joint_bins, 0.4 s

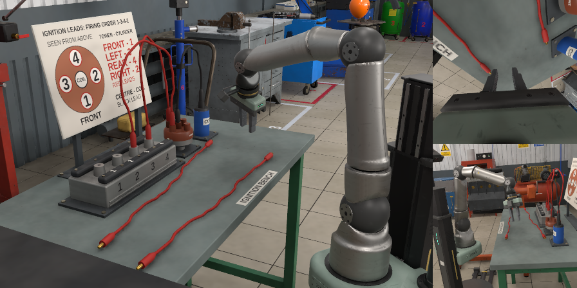R joints 96 3 20 106 -18 60 -78, 97 -459 932, -19 -28 -94, 20 -95 24, 31. Torso joints 292. Base. Camera 832 754 1397, -43 -83 -35, -89 46 0

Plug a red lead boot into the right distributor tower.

122 121 128 158 80 120 123 73 128 128 128 128
